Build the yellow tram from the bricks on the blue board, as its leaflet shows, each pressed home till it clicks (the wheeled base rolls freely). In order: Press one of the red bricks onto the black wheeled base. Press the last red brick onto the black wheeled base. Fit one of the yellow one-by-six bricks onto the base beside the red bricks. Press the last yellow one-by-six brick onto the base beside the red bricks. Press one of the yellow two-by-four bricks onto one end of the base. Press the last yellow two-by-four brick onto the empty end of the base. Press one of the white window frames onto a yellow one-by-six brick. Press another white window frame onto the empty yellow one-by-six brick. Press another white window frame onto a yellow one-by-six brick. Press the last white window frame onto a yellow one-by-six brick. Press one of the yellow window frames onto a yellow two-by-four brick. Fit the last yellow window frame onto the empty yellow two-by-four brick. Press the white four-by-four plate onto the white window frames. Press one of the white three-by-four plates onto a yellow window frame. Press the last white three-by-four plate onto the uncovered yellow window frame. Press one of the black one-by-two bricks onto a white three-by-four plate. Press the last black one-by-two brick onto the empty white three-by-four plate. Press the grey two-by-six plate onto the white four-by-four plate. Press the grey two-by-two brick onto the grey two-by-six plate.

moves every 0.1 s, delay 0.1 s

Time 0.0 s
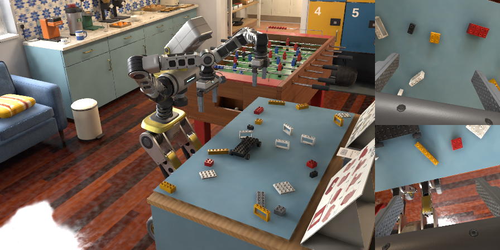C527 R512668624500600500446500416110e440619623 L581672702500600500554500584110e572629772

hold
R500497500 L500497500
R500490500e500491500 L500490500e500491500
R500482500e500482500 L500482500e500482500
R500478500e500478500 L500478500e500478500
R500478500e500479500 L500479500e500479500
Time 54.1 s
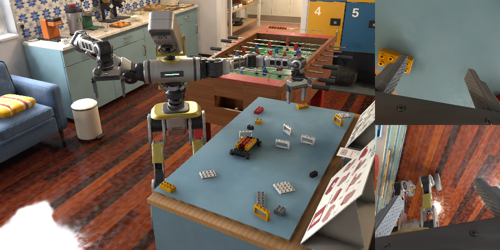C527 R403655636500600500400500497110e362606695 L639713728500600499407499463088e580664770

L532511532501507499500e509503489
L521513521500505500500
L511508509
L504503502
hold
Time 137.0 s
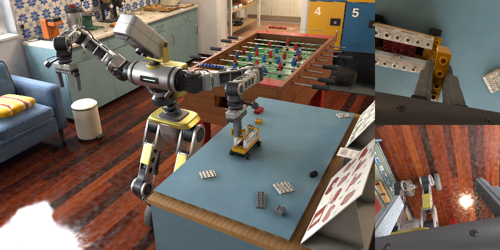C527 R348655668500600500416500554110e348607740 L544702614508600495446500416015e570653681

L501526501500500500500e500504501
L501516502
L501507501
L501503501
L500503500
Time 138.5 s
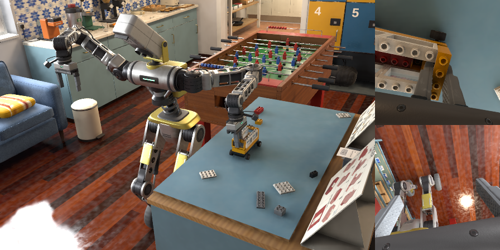C527 R348656668500600500416500554110e348607740 L544714614508599494446499416015e570653683

hold
L500506501
L499499501
L499498500
hold
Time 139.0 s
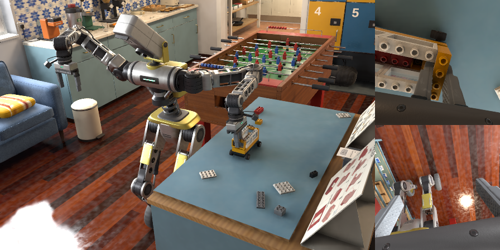C527 R349656668500600500416500554110e348607740 L544714615508600495446500416015e570653683

L500499500
hold
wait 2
L501500500
L501500500499499499500
L501500500
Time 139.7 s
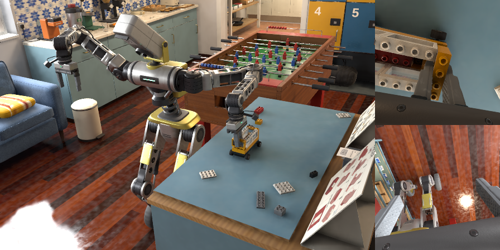C527 R349655668500600500416500554110e348607740 L544714614508600495446500416015e570653683

L500501500
L500503500
L500504500
L500505500
L500507500e500504499
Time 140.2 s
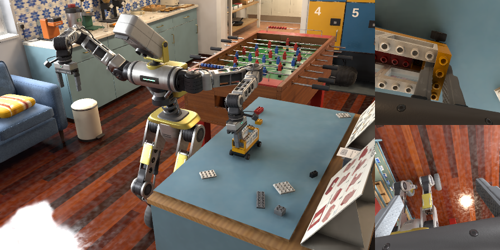C527 R348655668500600500416500554110e348607740 L545715614509599494447500415015e570653683

L500509500e500505499
L500510500
L500510501
hold
hold
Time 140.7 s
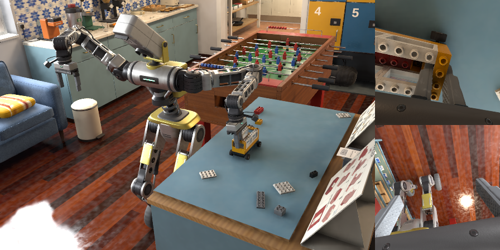C527 R348656668500600500416500554110e348607740 L545715614509599494446500416015e570654682

hold
L500511500
L500512500
hold
hold
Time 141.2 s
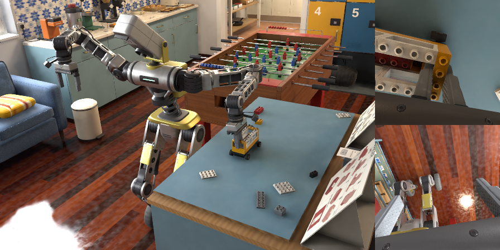C527 R348656668500600500416500554110e348607740 L544715614509599494446500416015e570654682

L501506501
L501501502
L501500502
L500500501500500500510
L500500500500500500508
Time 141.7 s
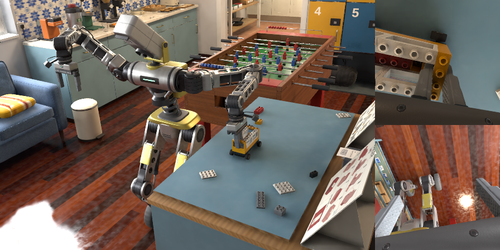C527 R349655668500600500416500554110e348607740 L545715615509599494446500416015e570654683

hold
L500500500
hold
hold
L500498500
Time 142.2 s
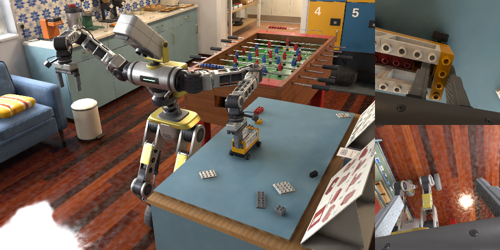C527 R349655668500600500416500554110e348607740 L545715615509599495446500416023e570653683

L500486500
L501472499e499499499
L503463495500502500500e500498495
L507461488500504500500e501498487
L517474472500509500500e503497478
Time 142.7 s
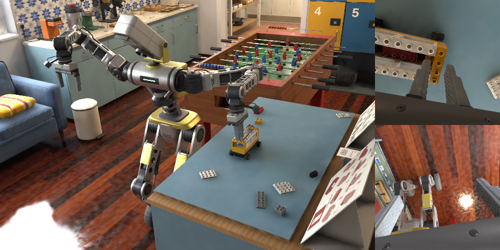C527 R349655668500600500416500554110e348607740 L546702613509599494445500417023e570653683

L526492458500515500540e503499469
L531506451501517500540e502501464
L533514448500518500540e500503462
L533517447499518499525
L533518448499518499500
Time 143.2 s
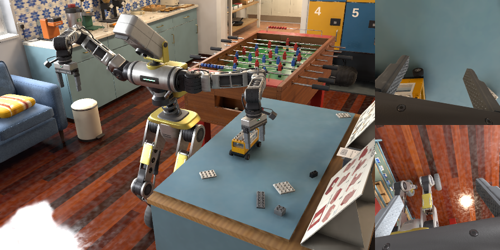C527 R349655668500600500416500554110e348607740 L561701589506600493423500436088e571653666

L532519449500518499500
L532519449500518499500
L530519453499516499500
L527520458499514499500
L522520467499511499500
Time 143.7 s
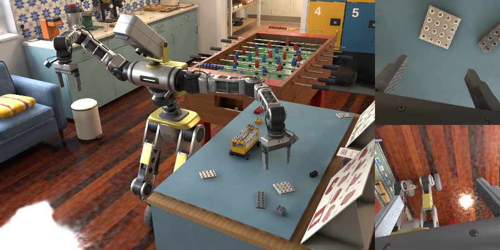C527 R349655668500600500416500554110e348607740 L577711562503600491407499463088e565654641

L515518477499508499500
L509511488499505499500
hold
L501501500500500499500
hold
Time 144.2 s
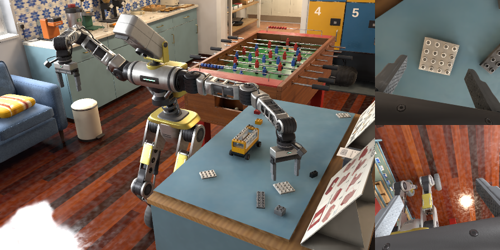C527 R349655668500600500416500554110e348607740 L582717554502600490404499474088e557656627

L500502500
L500511499
L499522498500501500500
L499526499
L500524500500501500500
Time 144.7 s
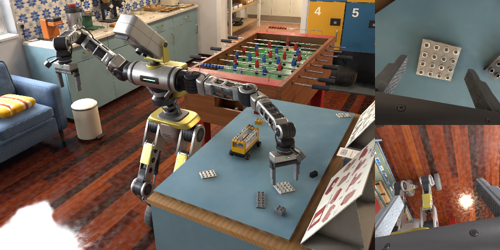C527 R349655668500600500416500554110e348607740 L582723553502600491403500474088e556657625

L500516500
L500507500
hold
hold
L500500499500500500460
L500500499500500500460
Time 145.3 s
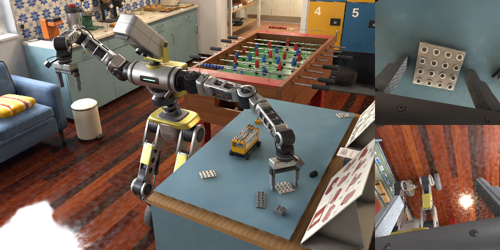C527 R349655668500600500416500554110e348607740 L582729553502600491403500475088e555659624

L499500500500500500460
L500500500500500500490
L500500500500500500490
L500500500500500500490
hold
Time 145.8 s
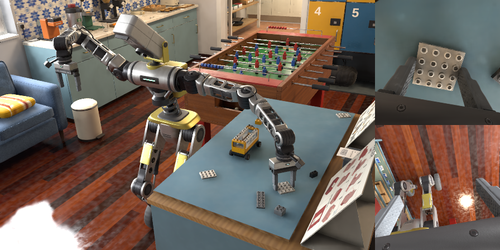C527 R349655668500600500416500554110e348607740 L582729553502600491403500475063e555659624

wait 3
L494487500500502500500
L486473500500504500500
L472469501500509500500
L456471501500514500500
L445476500500517500500
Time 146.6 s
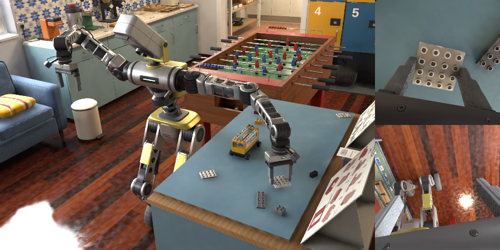C527 R349655668500600500416500554110e348607740 L575720553502600490402500482063e558656628

L440481500500518500500
L437484500501519501500
L437485500501520501500
L436486500500520501500
L436487501500520500500
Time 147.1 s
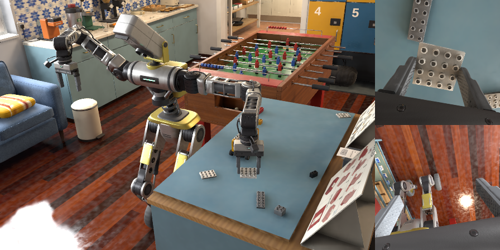C527 R349655668500600500416500554110e348607740 L542709554499600490402500517063e559655629

L437486501500520500500
L441487500500519501500
Re500500499 L452489500501515501500e484497482
L466492500501510500500
L483495500500505500500
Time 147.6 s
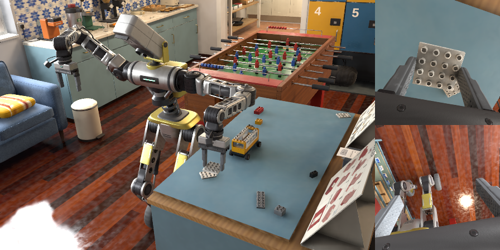C527 R348655668500600500416500554110e348607740 L510702554495600492414500550063e551656619

L495500501
L500501500
hold
hold
hold
B498500500
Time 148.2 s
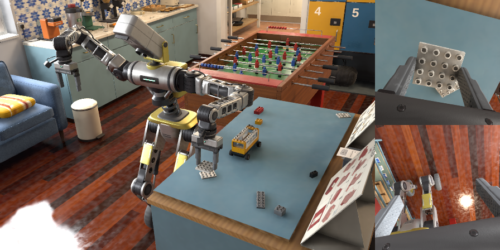C527 R348655668500600500416500554110e348607740 L506701554495600492416500554063e549655618

B491500500
B481500500
B470500501
B460500501
B452500501
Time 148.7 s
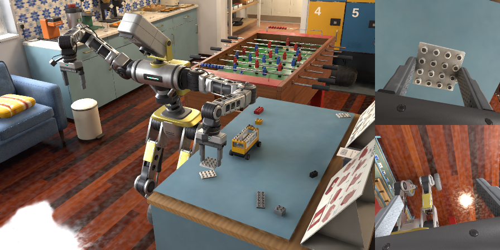C527 R354656676500600500416500554110e352607746 L511701563495600492416500554063e553655624

B446500501
B440500501
B437500501
B435500501
B434500501
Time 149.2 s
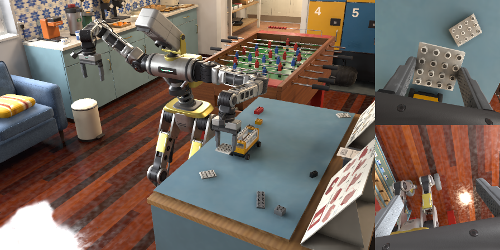C527 R371655703500600500415500553110e368607772 L529701590495600492416500554063e570655651

B435500501
B438500501
B443500501
B449500501
B456500501
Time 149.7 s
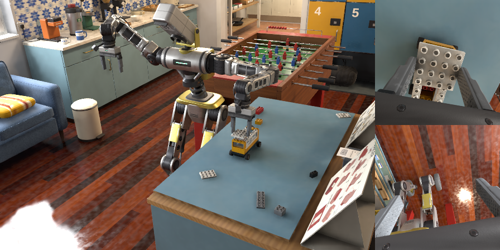C527 R390655732500600500415500553110e387607801 L548701620495600492415500553063e589655681

B465500501
B474500501
B484500500
hold
hold
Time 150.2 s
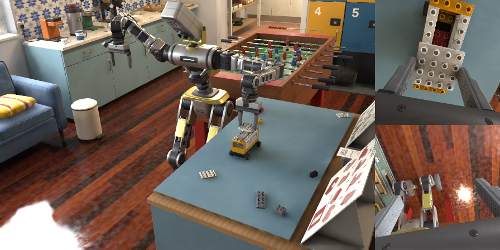C527 R398655745500600500415500553110e396607816 L556701633495600492415500553063e599655696

hold
hold
hold
hold
hold
hold
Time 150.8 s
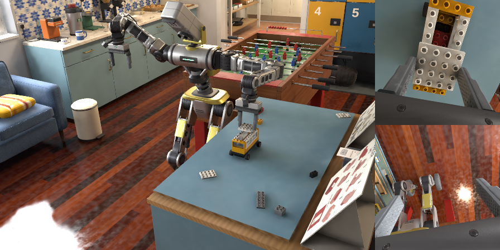C527 R398655744500600500415500553110e396607816 L556701632495600492415500553063e599655696

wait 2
L496508494
L493514489500501500500
L495512491
L498506497
L500503500500500500500
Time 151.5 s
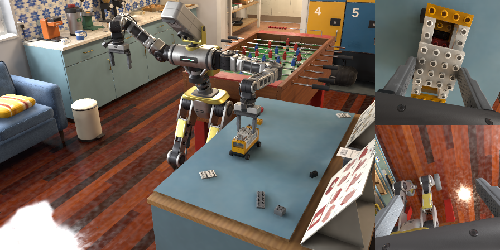C527 R398655744500600500415500553110e396607816 L554705629495600492416500554063e596656694

L500503500
L500504500
L500505500
L500506500
hold
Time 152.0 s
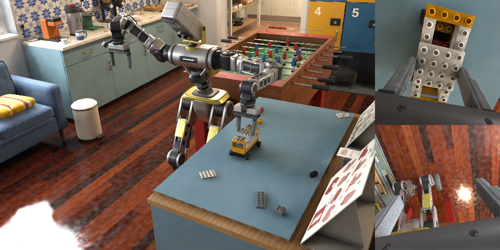C527 R398655745500600500415500553110e396607816 L554706629495600492416500554063e596656694

hold
hold
L500503501
L500501500
hold
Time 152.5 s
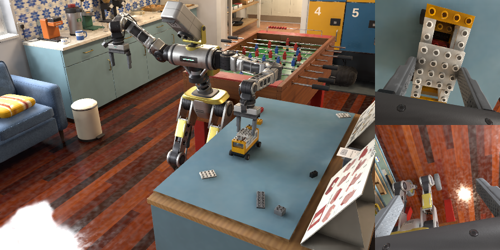C527 R398655745500600500415500553110e396607816 L554706629495600492416500554063e596656694

L500501500501500500510
L500501501501500500508
hold
hold
hold
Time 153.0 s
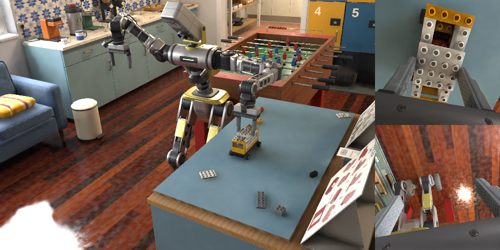C527 R398655744500600500415500553110e396607816 L554706629495600492416500554064e596656694

hold
L500498500
L500492500501500499500
L500487500503500498500
L500490500505500497500
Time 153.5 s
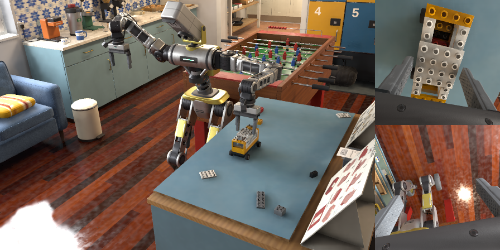C527 R398655744500600500415500553110e396607816 L554704629496600494416500554071e596656693

L500496500506500496500
hold
L501500500501500499500
L501500500
L500500500500500500467
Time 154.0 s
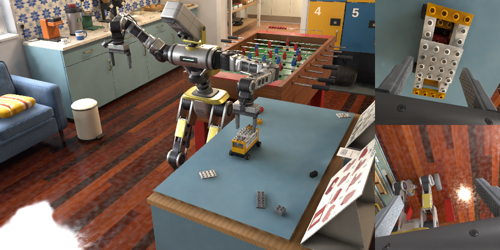C527 R398655744500600500415500553110e396607816 L554702629500600500416500554071e592655690

hold
hold
hold
L500502500
L500505500
L500508500
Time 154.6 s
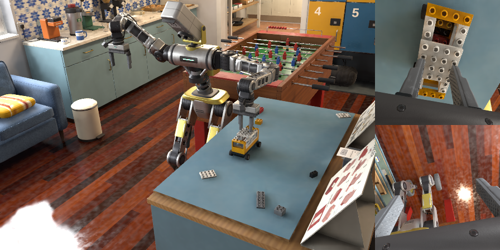C527 R398655744500600500415500553110e396607816 L554702629500600500416500554038e592655690

L500509500
L500511500
L500519500
L501522500
hold
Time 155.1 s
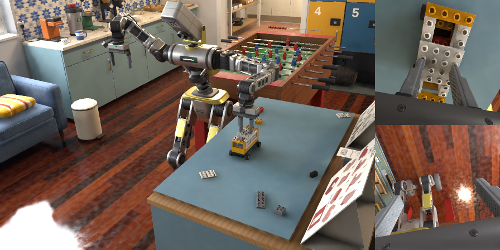C527 R398655745500600500415500553110e396607816 L554705629499600499416500554038e592656690

L501520501
hold
hold
L501504501
L505488503501499499500
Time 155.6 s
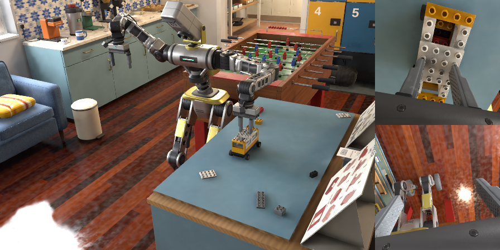C527 R398656745500600500415500553110e396607816 L554705629499600499416500554038e592656690

L518476510499492501500
L533472520498484501534
L547483526497479501500
L555497530497475501500
L558504532497474501500
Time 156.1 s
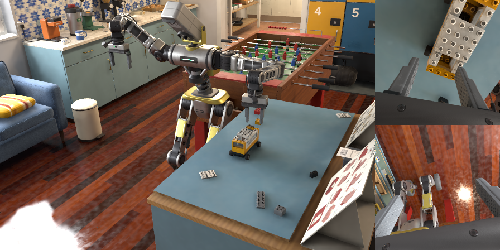C527 R398655744500600500415500553110e396607816 L568696636500600497407501536070e602655700

L558507533497474501500e530503551
L558508532497474500500e524505550
L558508532497474500500e519504549
Re499500500 L558508532497474499500e513504548
L559508532497474499500e509503546
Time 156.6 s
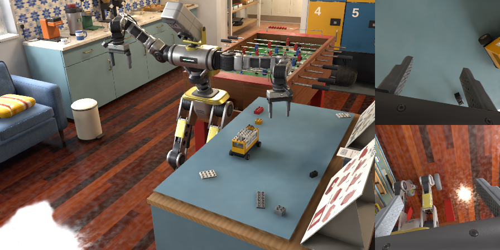C527 R398655744500600500415500553110e396607816 L600699654501600491401500485072e618656728

L559509532497474498500e505503542
L559508533497474498500e503502538
Re501499500 L559508533497474498500e500503533
L559507533497474497500e499503528
L559508533498474497500e498502523
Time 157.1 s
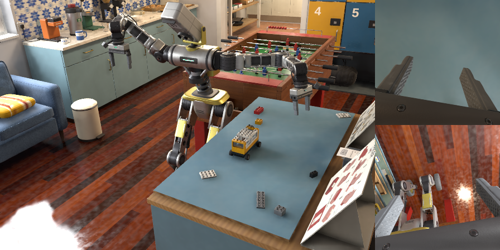C527 R398655744500600500415500553110e396607816 L633703672510599487421500439072e620658751

L559509533498474497500e498504517
L559508533498474497500e499502510
L559508533499474496500e499500505
L559508534499474496500e500500499
L558508534499475496500e502501491
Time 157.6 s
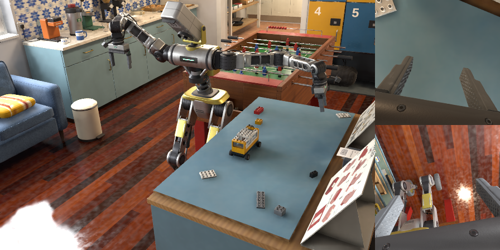C527 R398655744500600500415500553110e396607816 L666708691521597491460500408072e620659759

L556509532499476496500e502502484
L552511529500477496500e501501476
L540513522500482497500e500503474
L526513514500489497500
L513508506501495498500
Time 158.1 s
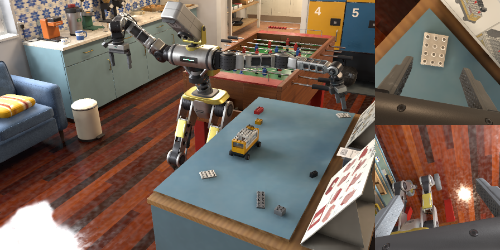C527 R398655744500600500415500553110e396607816 L695714708528596501503500400072e620661749

hold
L500500499500500500500
hold
hold
hold
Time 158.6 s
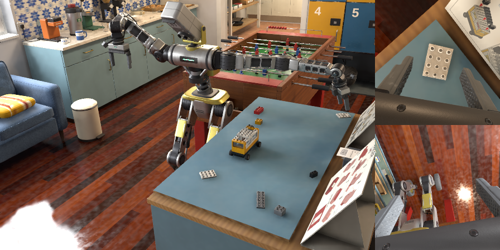C527 R398655744500600500415500553110e396607816 L698716709529596503508500400072e620661745

hold
L501513498
L502525497
L502527497
L501523499
L500515500
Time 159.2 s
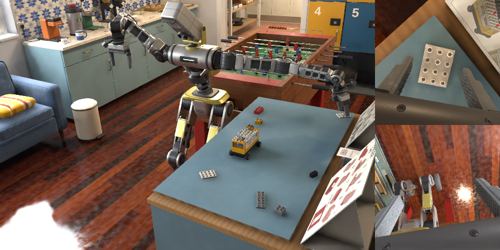C527 R398655744500600500415500553110e396607816 L699726709529596503508500400072e620665742

L500507499
L500502500
hold
L500500501500500500460
L500500500500500500460
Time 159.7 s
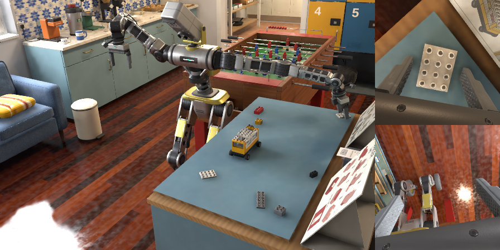C527 R398655744500600500415500553110e396607816 L699729708529596503508500400072e619667740

L500500500500500500460
L500500500500500500490
L500500500500500500490
L500500500500500500490
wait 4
L494490498
L487480496
L476482495
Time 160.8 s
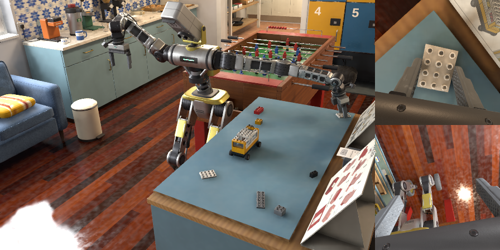C527 R398655744500600500415500553110e396607816 L698727708529596503508500400047e619666742

L465490492e498498537
L458496490500500500500
L451500487
L447505487
L447508487e496505516
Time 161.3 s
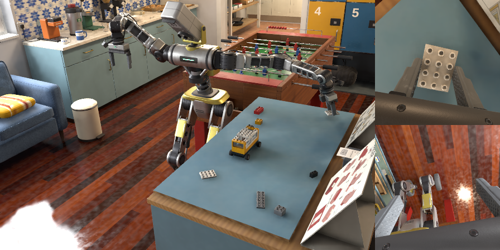C527 R398655744500600500415500553110e396607816 L678722703531595503508500400047e619664760

L455510489
L468513491
L481513495
L492509497
L498505499
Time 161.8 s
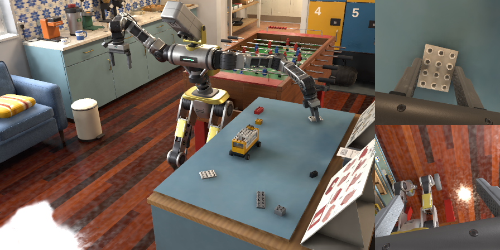C527 R398655744500600500415500553110e396607816 L657727699530595503508500400047e618666765

L500503499
L500502500
L500501500
L500501500
hold
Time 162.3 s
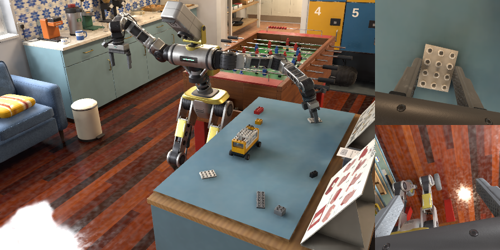C527 R398655744500600500415500553110e396607816 L657729698530595503508500400047e618666765

hold
L500501500500500499517
hold
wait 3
L500486500500505501500
L500474499500511503524
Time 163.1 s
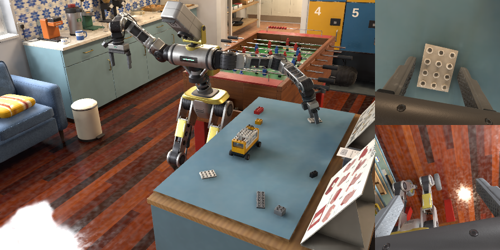C527 R398655744500600500415500553110e396607816 L657729698531595503508500400064e618666765

L500474499500521505500e499493508
L500481499501530506500e498496509
L500488499502535506500e499497505
L499492498503537506500e500497501
L499495499504537506500e501497497
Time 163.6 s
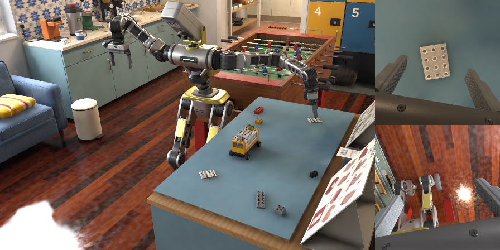C527 R398655744500600500415500553110e396607816 L657718698521598493464501407088e618663768

L499496500504536506500e502496494
L499496501505536505500e503495491
L500496501506537504500e503495489
L500498501506536503500e503496488
L500501501506533502500
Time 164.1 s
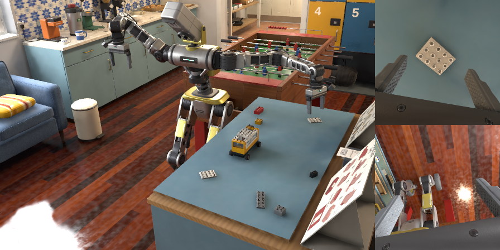C527 R398655744500600500415500553110e396607816 L656715698506600492416500446088e619660765

L500505502505526501500
L501508502504518501500
L501506500502509500500
hold
hold
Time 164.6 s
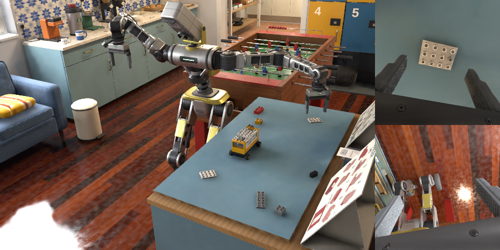C527 R398655744500600500415500553110e396607816 L657717698500600500400500493088e620659760

hold
L500512500
L500524500e499511500
L500526500e499513499
L500523500
